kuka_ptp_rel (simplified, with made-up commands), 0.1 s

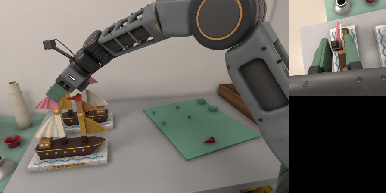R joints -41 30 81 51 45 104, 453 477 1016, 2 74 -67, 100 -4 -1, 24. Torso joints 412. Base. Camera -105 317 1240, 89 -17 -41, -19 -98 0

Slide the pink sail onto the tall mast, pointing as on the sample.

GRIP(30.5)
